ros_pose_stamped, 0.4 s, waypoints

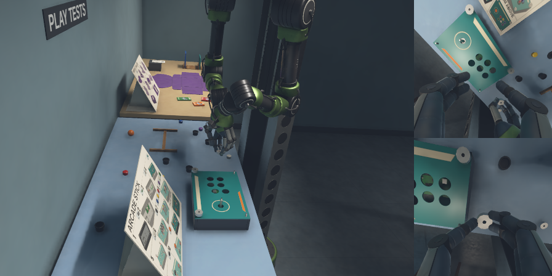R 225 92 138, 0 -1 -100, -21 -98 1, 17, tips 0 -17 145, 12 17 146, -12 16 146. L 333 220 253, 0 0 -100, 34 -94 0, 45, tips 0 32 145, 12 -31 147, -12 -31 147. Base. Camera 964 1055 820, -50 -73 -46, -85 53 8
right_pose: {position: {x: 0.2253, y: 0.0918, z: 0.1376}, orientation: {x: 0.995, y: -0.103, z: 0.003, w: 0.004}}
right_gripper: {position: 0.0167}
right_thumb: {thumb_x: 0.0000, thumb_y: -0.0172, thumb_z: 0.1445}
right_index: {index_x: 0.0115, index_y: 0.0174, index_z: 0.1461}
right_middle: {middle_x: -0.0115, middle_y: 0.0159, middle_z: 0.1458}
left_pose: {position: {x: 0.3329, y: 0.2199, z: 0.2535}, orientation: {x: -0.985, y: -0.175, z: 0.000, w: 0.000}}
left_gripper: {position: 0.0454}
left_thumb: {thumb_x: 0.0000, thumb_y: 0.0317, thumb_z: 0.1454}
left_index: {index_x: 0.0115, index_y: -0.0309, index_z: 0.1467}
left_middle: {middle_x: -0.0115, middle_y: -0.0308, middle_z: 0.1466}
base: {forward: 0.0000, left: 0.0000, turn_left: 0.000}

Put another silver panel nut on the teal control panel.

right_pose: {position: {x: 0.1932, y: 0.1666, z: 0.1319}, orientation: {x: 1.000, y: 0.002, z: -0.001, w: 0.001}}
right_gripper: {position: 0.0018}
right_thumb: {thumb_x: 0.0000, thumb_y: -0.0093, thumb_z: 0.1417}
right_index: {index_x: 0.0115, index_y: 0.0090, index_z: 0.1435}
right_middle: {middle_x: -0.0115, middle_y: 0.0114, middle_z: 0.1440}
left_pose: {position: {x: 0.3329, y: 0.2198, z: 0.2535}, orientation: {x: -0.985, y: -0.175, z: 0.001, w: -0.001}}
left_gripper: {position: 0.0451}
left_thumb: {thumb_x: 0.0000, thumb_y: 0.0313, thumb_z: 0.1453}
left_index: {index_x: 0.0115, index_y: -0.0305, index_z: 0.1467}
left_middle: {middle_x: -0.0115, middle_y: -0.0311, middle_z: 0.1466}
base: {forward: 0.0001, left: 0.0004, turn_left: 0.000}
